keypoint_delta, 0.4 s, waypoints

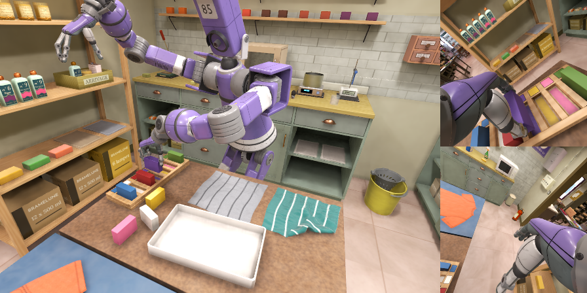R -473 131 878, 0 100 0, -72 0 -69, 96, tips 15 -12 123, 21 106 124, 4 106 125, -13 107 122. L -266 541 881, 0 100 0, 88 0 -47, 74, tips 15 -4 125, 23 -94 127, 7 -92 125, -11 -42 56. Base. Camera 1449, 2 46 89, 100 -4 0

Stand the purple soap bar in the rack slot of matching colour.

R500500500 L499535500486500507512499492t502462495i499513501m499521497r500500500 B500500500
